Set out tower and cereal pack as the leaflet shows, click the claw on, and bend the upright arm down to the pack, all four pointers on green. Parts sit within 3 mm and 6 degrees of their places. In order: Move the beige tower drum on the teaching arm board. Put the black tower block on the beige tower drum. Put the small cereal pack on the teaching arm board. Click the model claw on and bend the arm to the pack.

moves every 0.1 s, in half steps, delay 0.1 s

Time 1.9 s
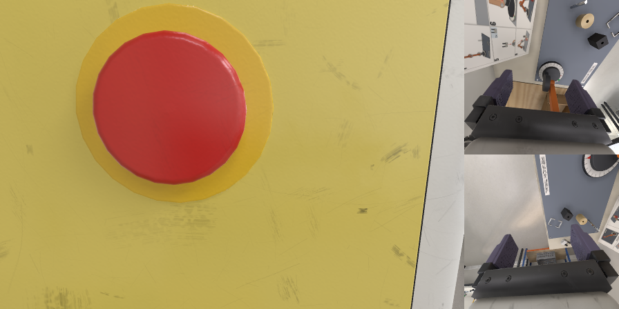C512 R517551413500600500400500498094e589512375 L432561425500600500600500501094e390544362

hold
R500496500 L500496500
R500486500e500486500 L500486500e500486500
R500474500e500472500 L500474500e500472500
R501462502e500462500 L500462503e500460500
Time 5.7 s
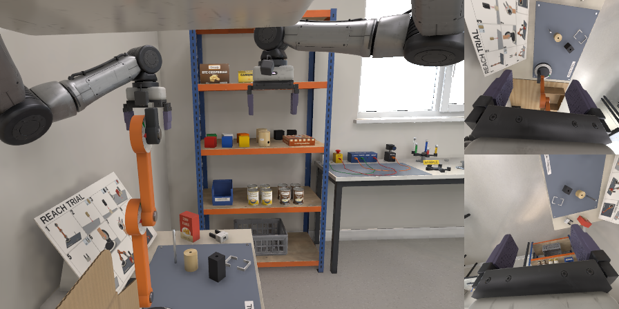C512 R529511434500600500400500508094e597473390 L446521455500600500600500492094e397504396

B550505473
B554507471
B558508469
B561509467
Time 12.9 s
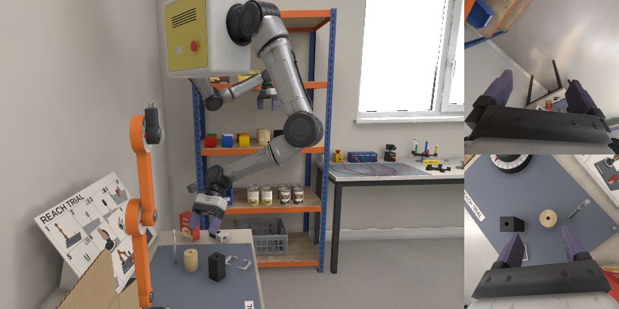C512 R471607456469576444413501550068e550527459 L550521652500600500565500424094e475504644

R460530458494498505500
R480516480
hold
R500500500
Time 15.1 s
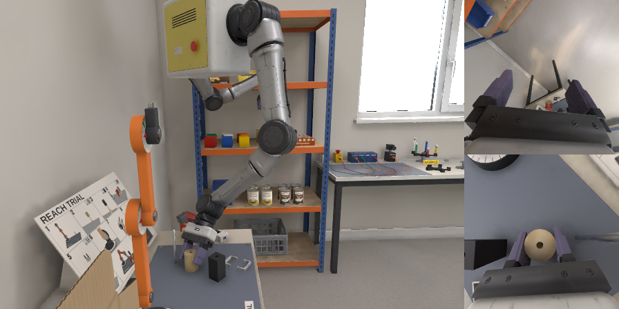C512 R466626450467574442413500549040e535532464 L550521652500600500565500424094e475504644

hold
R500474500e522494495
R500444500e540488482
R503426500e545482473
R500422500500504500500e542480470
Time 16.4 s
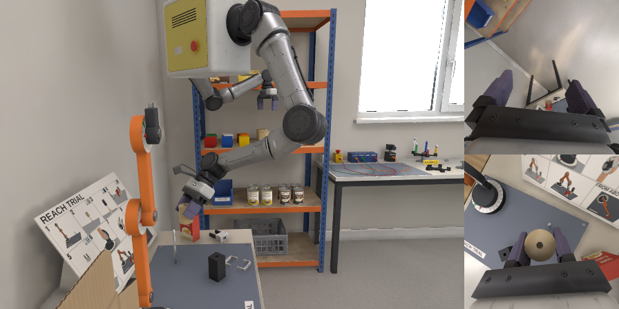C512 R460590463444575464445500584040e551520445 L551521652500600500565500424094e475504644

R500518506
hold
hold
hold
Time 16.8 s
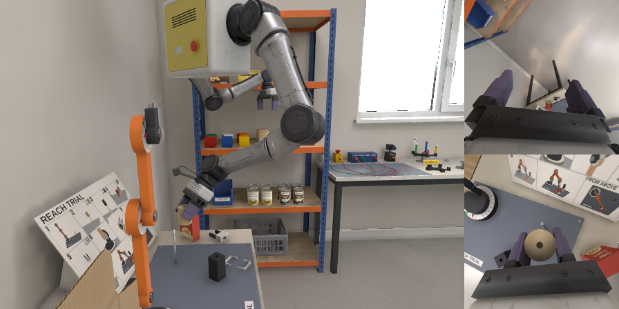C512 R460593464443575466449500586040e550520445 L551521652500600500565500424094e475504644

R500502500
hold
R500500500
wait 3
R481500490500500503500e491504502
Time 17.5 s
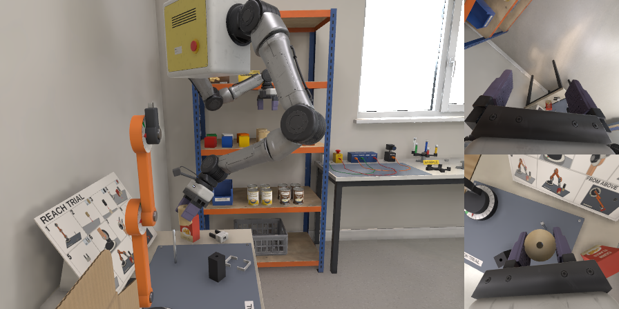C512 R460593464443575466449500586040e550520445 L550521652500600500565500424094e475504644

R464500478e479506500
R457502476e471506496
R464504478e472506495
R478508487
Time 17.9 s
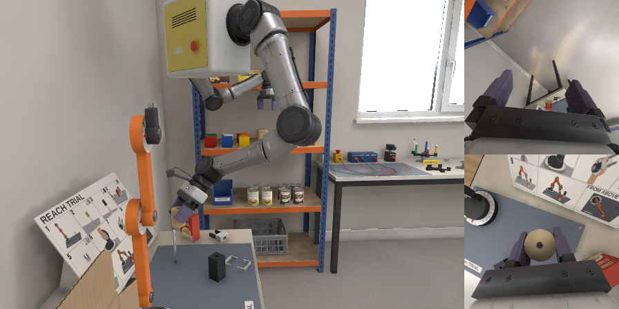C512 R453594460442574466449500586040e545521445 L550521652500600500565500424094e475504644

R492510494
R499512498
R500512500
R500512500
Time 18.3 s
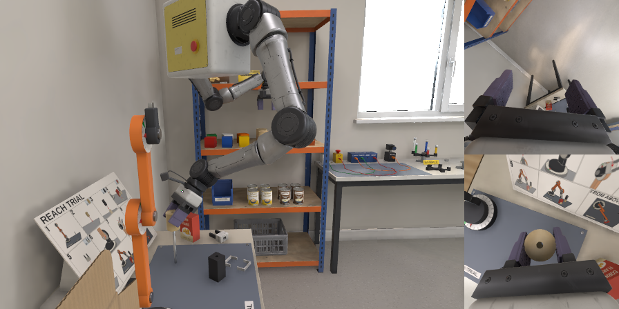C512 R451596458442574466449500586040e543522445 L551521652500600500565500424094e475504644

R500512500
hold
hold
hold
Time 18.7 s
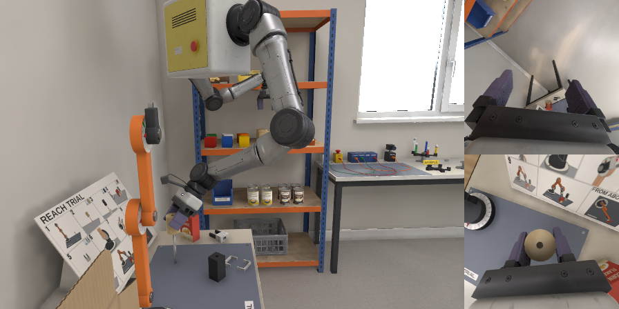C512 R451598458442574466449500586040e543523446 L550521652500600500565500424094e475504644

R500524500
R500550500
R500564500
R500564500
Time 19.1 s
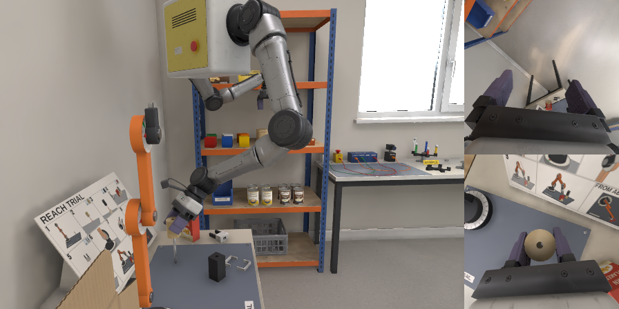C512 R451603458442574466449500586040e541524448 L550521652500600500565500424094e475504644

R500566500e477520538
R500566500
R500558500
R500548500
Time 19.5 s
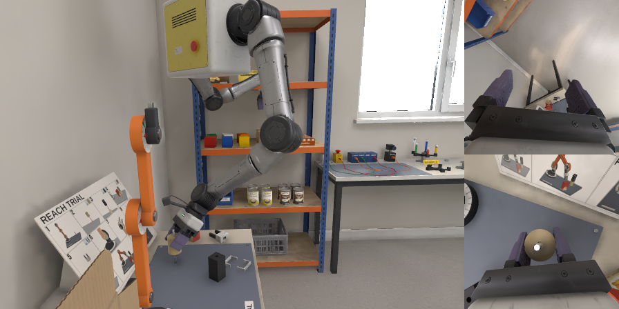C512 R451619458442574466449500586040e534529457 L551521653500600500565500424094e475504644

R502536499
R500524500500500500522
hold
R500502500
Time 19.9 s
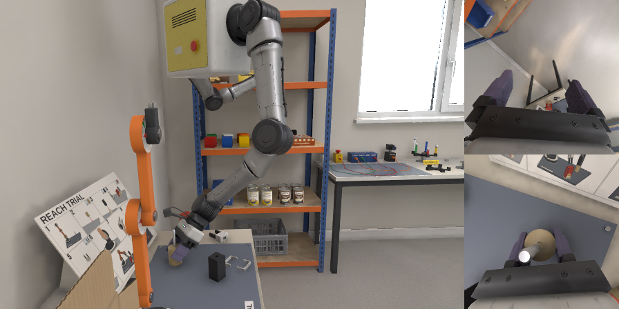C512 R451626458442574466449500586040e531531460 L550521652500600500565500424094e475504644

hold
hold
hold
hold
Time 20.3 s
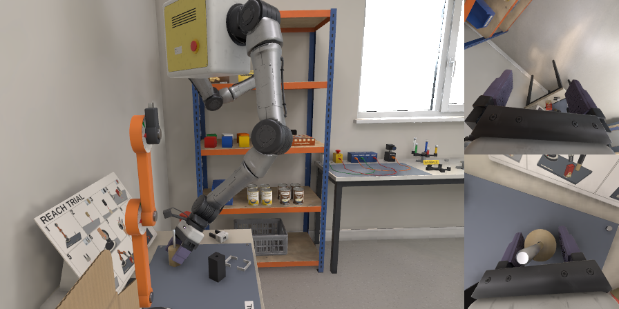C512 R451626458442574466449500586062e531531460 L550521652500600500565500424094e475504644

hold
R522484510500502500500
R545466520499506498500
R562460518502514496500e571476466
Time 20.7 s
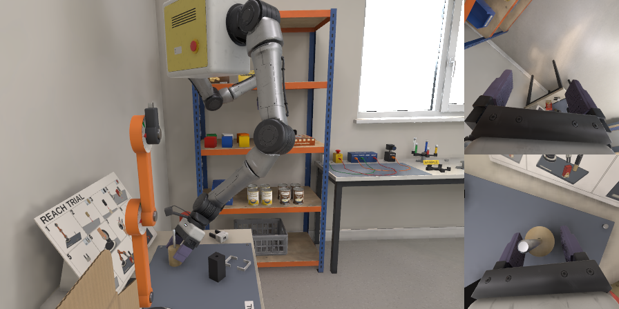C512 R455622461442574467450500587062e536529458 L550521653500600500565500424094e475504644

R557458509502524496500
R556456495502538493500
R557458481502550493500
R554460462503564495500
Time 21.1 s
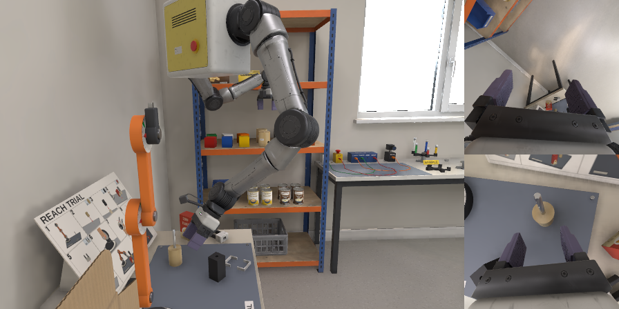C512 R467613460439577483474501597062e548520444 L551521652500600500565500424094e475504644

R553462451503576497500
R550460442504582502500
R550462442504584507500
R549474446505578512500e530464477
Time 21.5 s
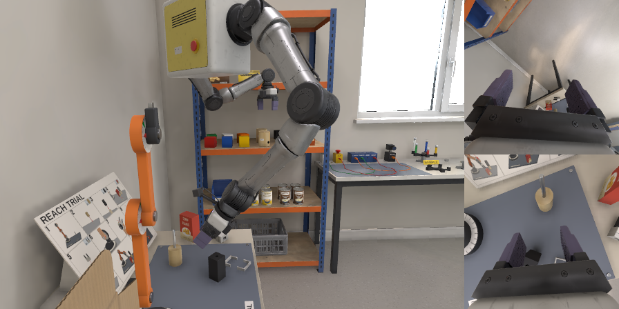C512 R478605449438576520530499595062e553504426 L550521652500600500565500424094e475504644

R542490454506566513500
R527512470505542512500
R513528484502522506500
R504524499
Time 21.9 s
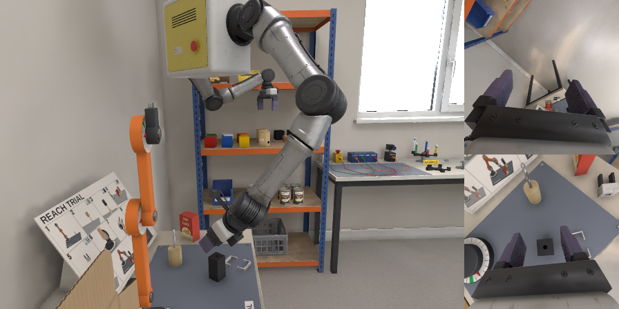C512 R485606442444571543561500579062e555505428 L551521652500600500565500424094e475504644

R499510498498502501500
hold
hold
hold
R499524498502498499500
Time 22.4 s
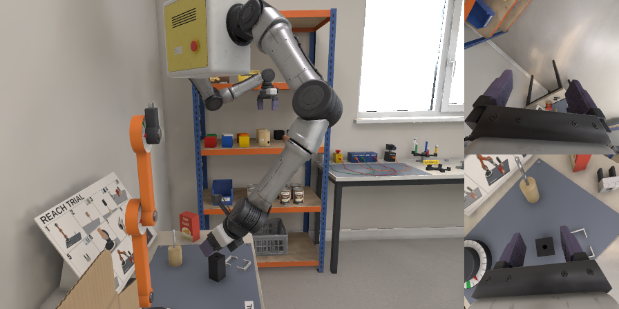C512 R484608442444571543562501579062e554506429 L550521652500600500565500424094e475504644

R500548497
R498562501
R500560500500500500480
R500546500
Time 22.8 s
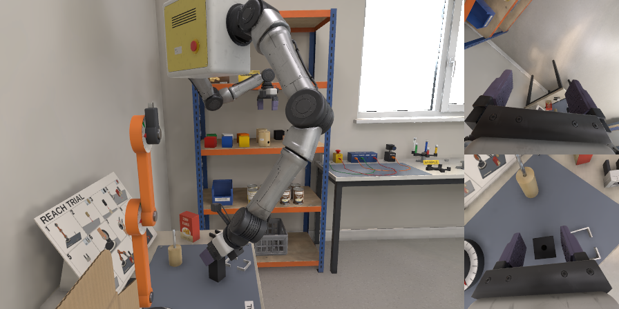C512 R484617442444570543561500579062e547515436 L550521653500600500565500424094e475504644

R500530500499500498500
R500514500
R499504498
hold
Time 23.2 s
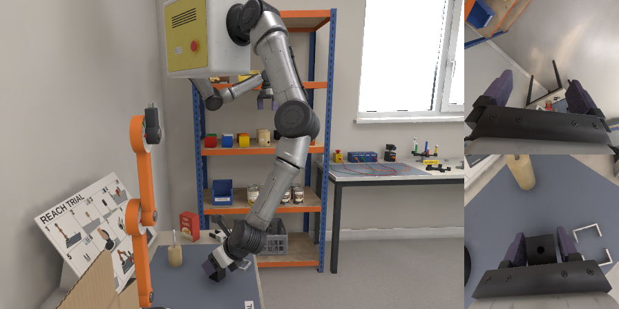C512 R484623442444571543561500579043e544518439 L550521652500600500565500424094e475504644

R500500500500500500483
hold
hold
hold
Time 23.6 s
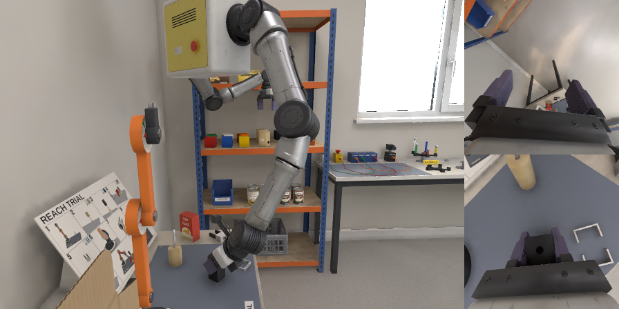C512 R484623442444571543561500579036e544518439 L550521652500600500565500424094e475504644

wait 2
R496476501500496500500
R488450507499492498500
R471432519497480497500
R449428532500464497500
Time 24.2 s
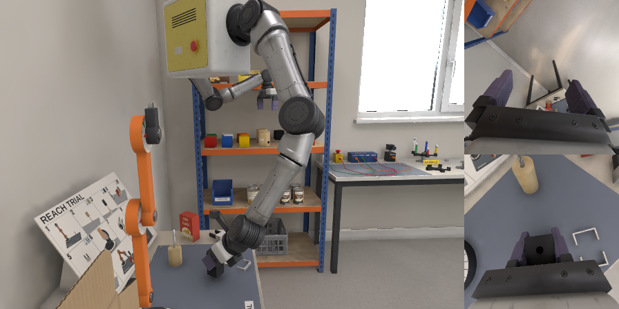C512 R482616443443572540557500582036e550511433 L551521652500600500565500424094e475504644

R432426547502452499500
R426426549500448500500
R426428549498448501500
R431434545500450503500
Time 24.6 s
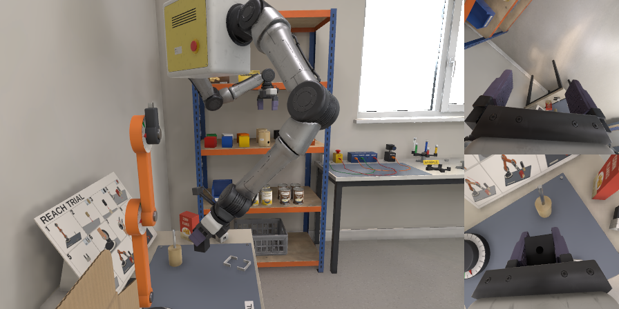C512 R468601452434573518526500597036e548505425 L551521652500600500565500424094e475504644

R448448538501460504500
R462464527501472504500
R481482511500486503500
R491492502498494501500
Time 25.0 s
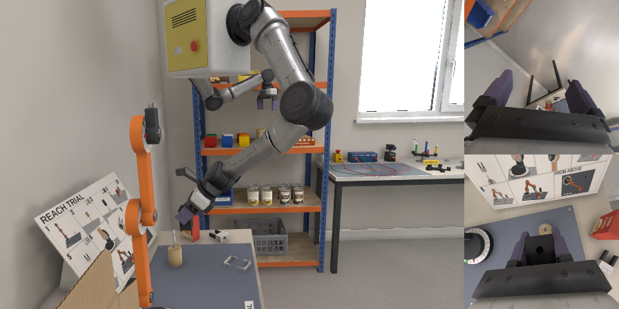C512 R458591459430571500500499600036e546507427 L551521653500600500565500424094e475504644

hold
hold
hold
hold
hold
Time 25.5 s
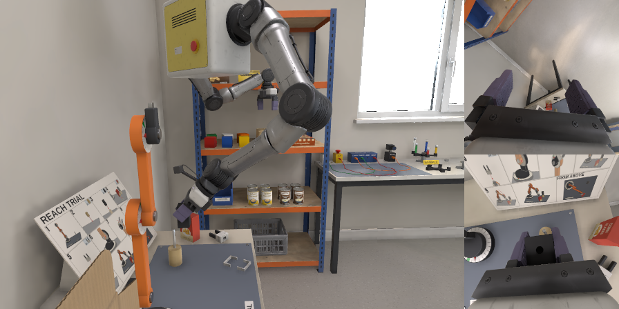C512 R458590459430571499499500600036e546508427 L550521652500600500565500424094e475504644

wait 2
R480502501
R460502502
R454504502
R466506500500502500500e475512505
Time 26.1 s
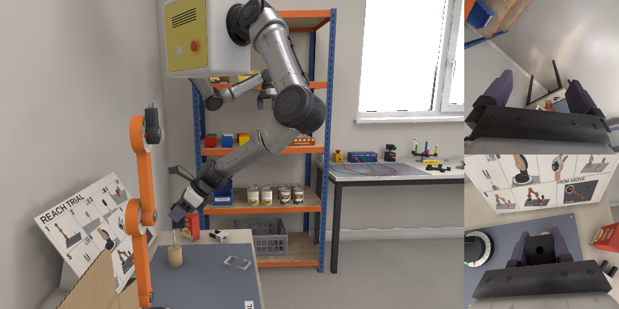C512 R451591460429571499499500600036e541509427 L550521652500600500565500424094e475504644

R482510500e488510507
R493510501
R497512500
R502512499
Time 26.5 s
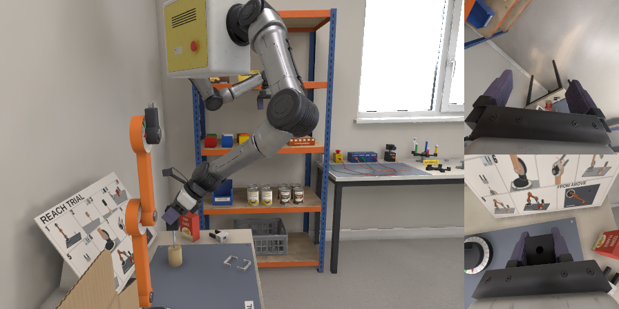C512 R449593460429571500499500600036e539511429 L551521652500600500565500424094e475504644

R500512500
R500510500
R500506500
hold
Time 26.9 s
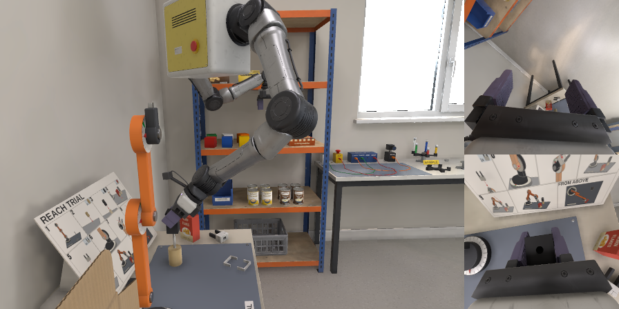C512 R449595460429571500499500600036e538512430 L550521652500600500565500424094e475504644

hold
hold
R500526500
R500550500
R498558501
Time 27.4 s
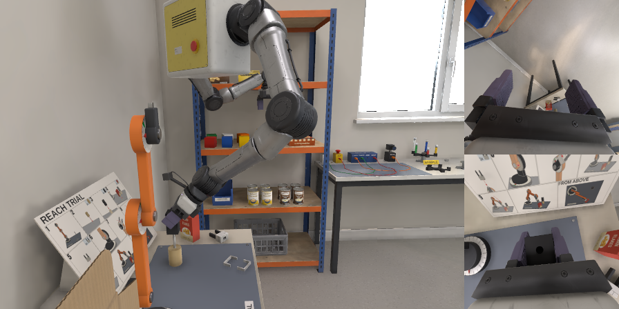C512 R449599460429571500499500600036e538515433 L551521652500600500565500424094e475504644

R500550500
R500538500
R500524500500500500520
R500512500
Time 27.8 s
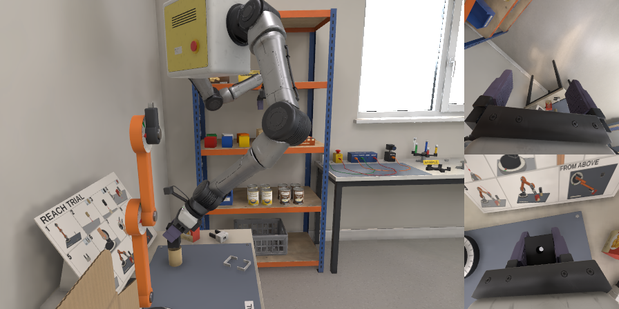C512 R449609460429571500499500600036e536519439 L550521652500600500565500424094e475504644

hold
hold
hold
hold
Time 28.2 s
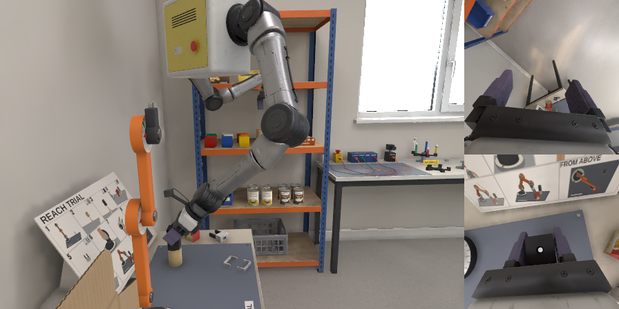C512 R449609460429571500500500600050e536520439 L550521652500600500565500424094e475504644

hold
hold
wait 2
R506472500
R511444501
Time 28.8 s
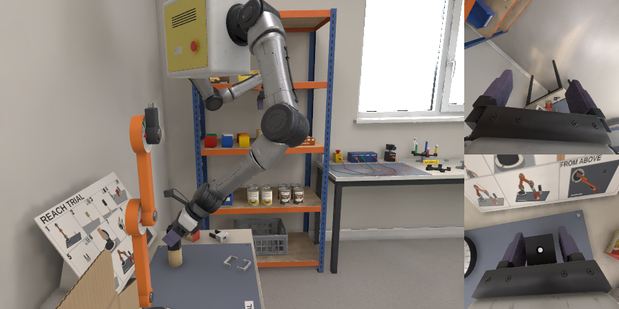C512 R449607460429571500499500600056e537519437 L550521653500600500565500424094e475504644

R517434504499502498500
R516440516496506495500e512466461
R512452529496510493500
R510466543495514488509
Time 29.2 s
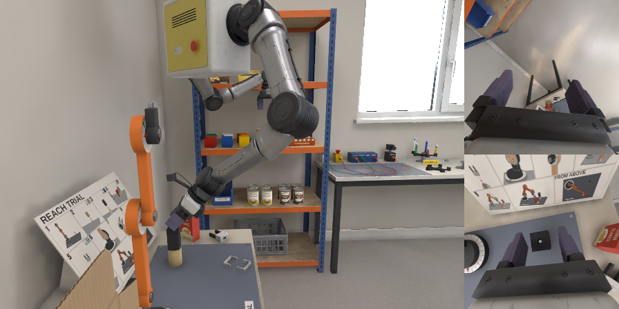C512 R452595463432573501503502600056e539511429 L551521652500600500565500424094e475504644

R510486565493522482500
R510506586491532476500
R508526606490540472500
R508538616490544469500e396520522
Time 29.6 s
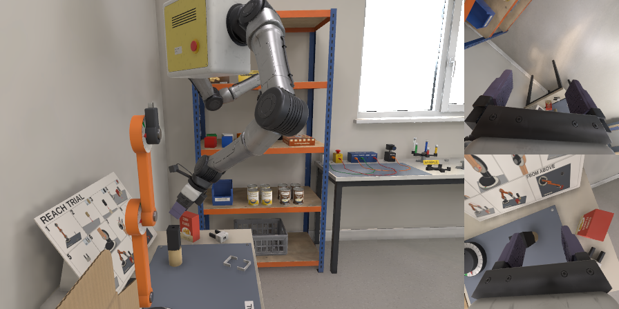C512 R455595480445583509525506597065e526511426 L551521652500600500565500424094e475504644

R507542617493544470500e393524535
R508540609495542473500
R507530586498536479500
R505520561498526486500
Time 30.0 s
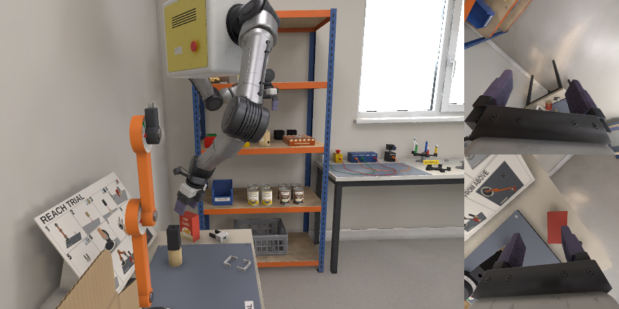C512 R456603502466592519554502584065e505515434 L550521653500600500565500424094e475504645

R503512531501514492500
hold
hold
hold
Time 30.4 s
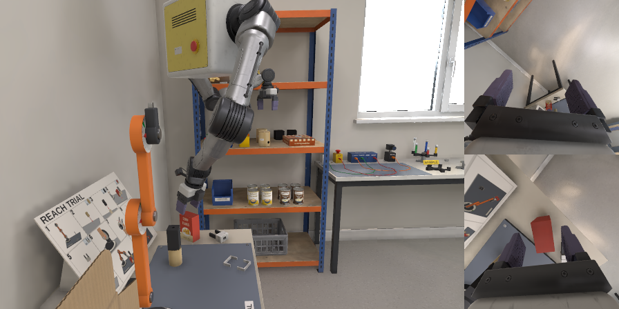C512 R457605506471593521559500581065e500515437 L550521652500600500565500424094e475504645

hold
R498522501500502500500
R498546501500504500500
R500556503
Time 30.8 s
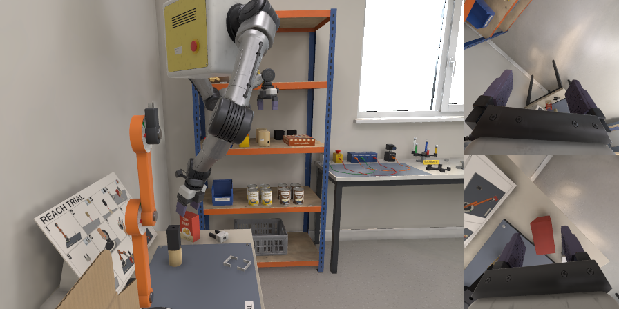C512 R456609507471593521560500580065e499516439 L550521652500600500565500424094e475504644

R501552502500500500480e504520530
R500540500e506518526
R500526500
R499512498
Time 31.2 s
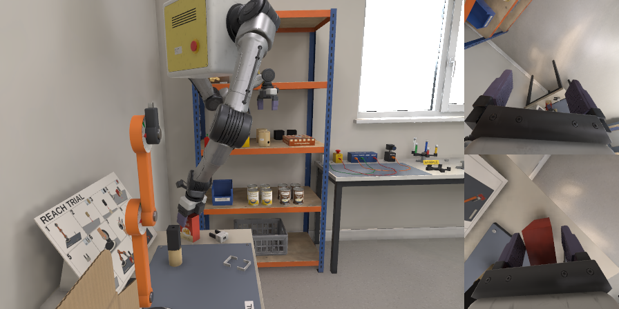C512 R456618507471593521560500580065e499520444 L551521653500600500565500424094e475504644

hold
hold
R500500500500500500485
R500500500
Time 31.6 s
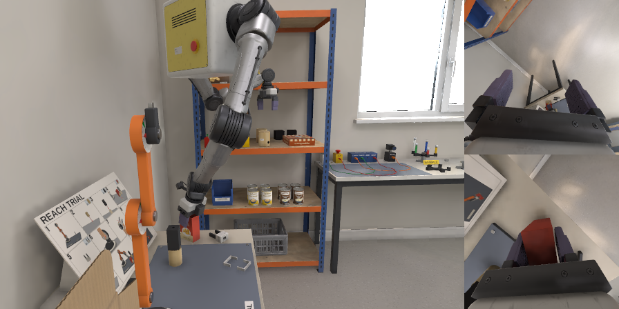C512 R456619507471593521560500580039e499520444 L550521652500600500565500424094e475504644

hold
hold
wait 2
R503476497500494497500
R508456491502486493500
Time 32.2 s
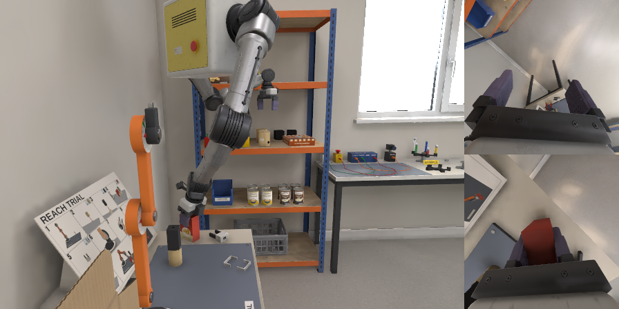C512 R457617507472594521559500581038e500520443 L550521653500600500565500424094e475504644

R518458477506466485500
R527474467508446478500e551496473
R536484462508430475500
R541490458507424474500
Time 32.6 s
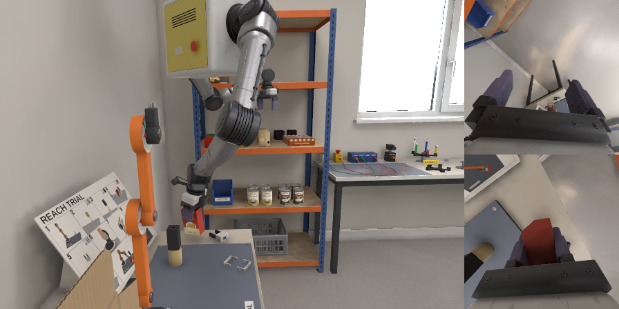C512 R462610500478596517525489596038e509518437 L551521652500600500565500424094e475504644

R539494457505422475500
R539494457502422475500e563502494
R542494457501422476500e564504498
R541492455499420477500e560502499
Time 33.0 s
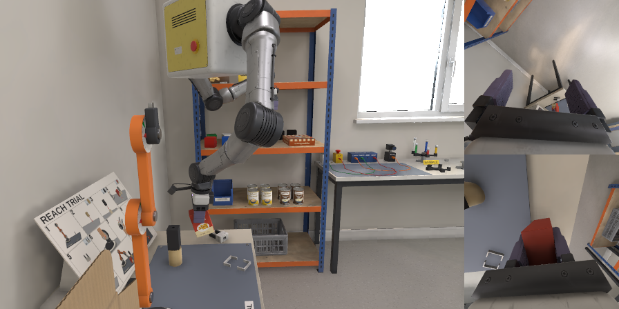C512 R471609491489599510466487593038e522518436 L551521652500600500565500424094e475504644

R539494454496420480500e555500503
R539492457495420481500e551500504
R541494458490420482500e549500506
R539492457489420483500e548500507
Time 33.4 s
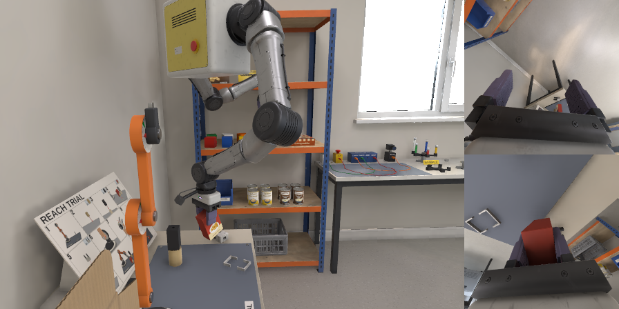C512 R479607482500600502419499558038e533518436 L551521652500600500565500424094e475504644

R539492457487420485500e545498510
R541492455486420486500e542498509
R539494457483420489500e540498511
R539492457480420488500e539500512
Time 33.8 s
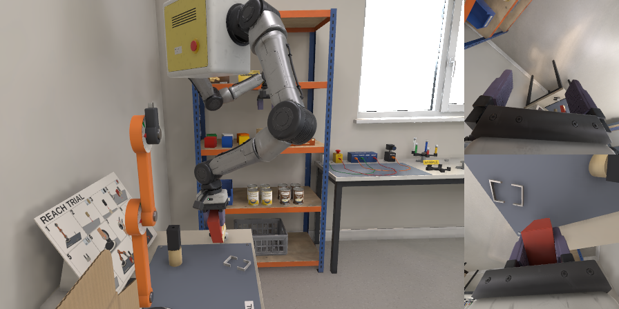C512 R488605472511599495401511502038e543518438 L551521652500600500565500424094e475504644

R539492457477420491500
R539492457475422492500
R539492457474422493500
R538492458472424495500
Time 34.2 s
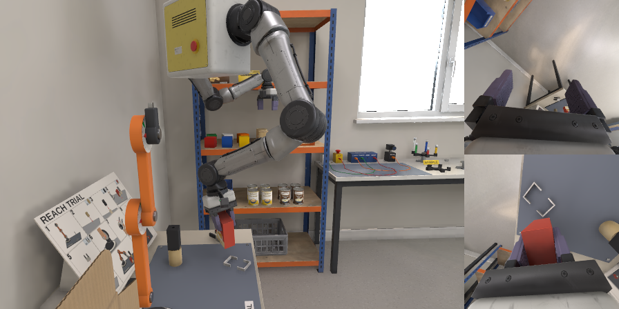C512 R496604463522597488418512444038e550517440 L551521652500600500565500424094e475504644

R536502459473432496500e528502521
R531514466475442498500
R520528480483462499500
R508536491492482499500
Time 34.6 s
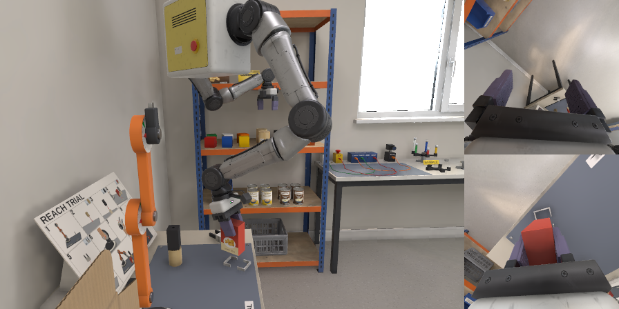C512 R502606456531594483448501414038e554518445 L551521652500600500565500424094e475504644

R502526496497494500500
hold
R500500500
hold
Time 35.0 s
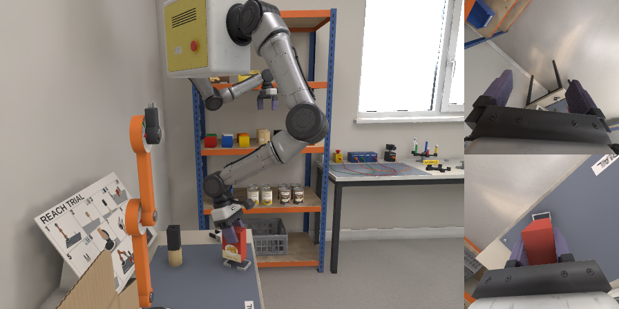C512 R503610456531593482451500413038e553519446 L551521652500600500565500424094e475504644

hold
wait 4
R507506496
R512514495
R512516495
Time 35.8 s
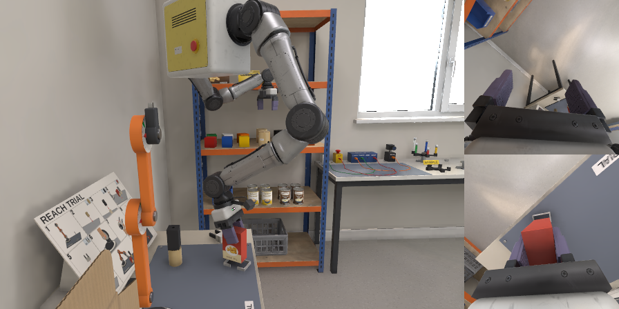C512 R504611455531593482450500413038e553519446 L551521652500600500565500424094e475504644

R506514498501498502500
R503512500
R503512500
R500514500
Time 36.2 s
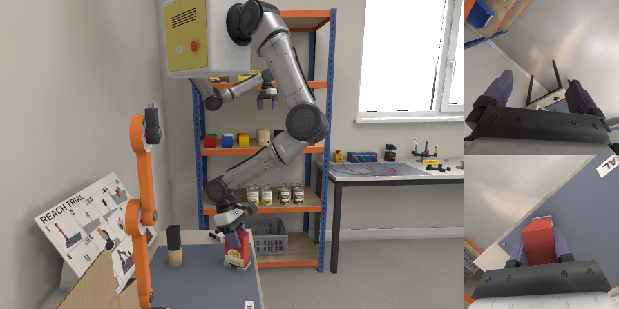C512 R505614455531594483451500413038e553520447 L551521652500600500565500424094e475504644

R500512500
R498508501
hold
hold
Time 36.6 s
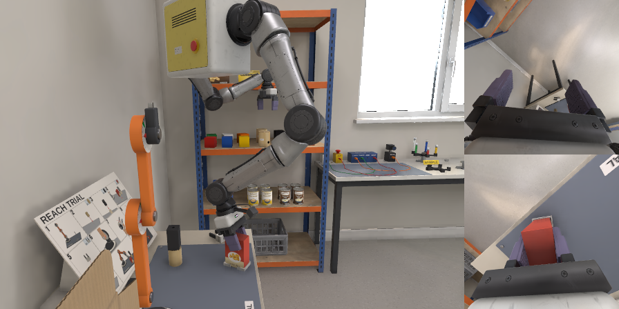C512 R505616455531593483451500413038e552521447 L551521652500600500565500424094e475504644

R500500500500500500521
hold
hold
hold
hold
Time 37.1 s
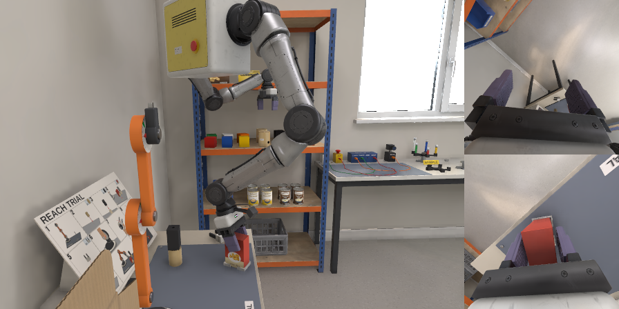C512 R505616455531593483451500413058e552521447 L550521652500600500565500424094e475504644

hold
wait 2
R497472503
R494446505501502502500
R491438511
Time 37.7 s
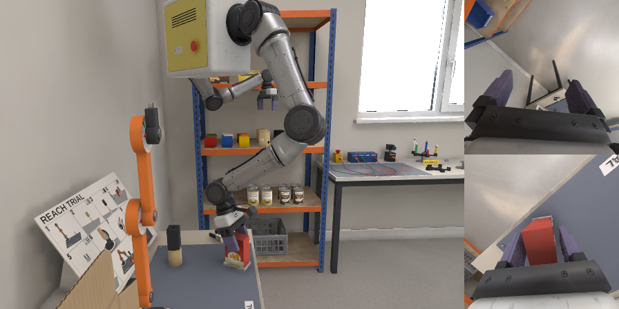C512 R504612455531594483451500413059e554519445 L550521653500600500565500424094e475504644

R487448522503502503500e517490496
R483464538505504506500
R481484552508506509503
R477516572510510512500
